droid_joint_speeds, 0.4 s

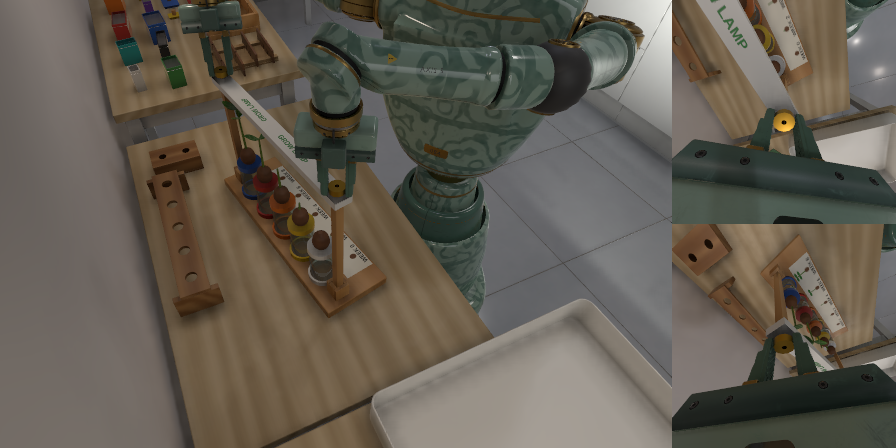R joints 118 93 -83 120 144 -113 27, 391 -404 325, 26 22 -94, -65 76 0, 25. L joints 117 -3 -93 54 147 -120 123, 557 -26 324, 0 0 -100, -43 90 0, 27. Torso joints 279. Base. Camera 984 238 821, -55 -35 -76, -52 85 -1

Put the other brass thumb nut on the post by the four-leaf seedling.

[0.00, 0.00, 0.00, 0.00, 0.00, 0.00, 0.00, 0.86, 0.00, -0.01, 0.00, -0.01, 0.00, 0.00, 0.00, 0.83, 0.000, 0.000, 0.000, 0.000]
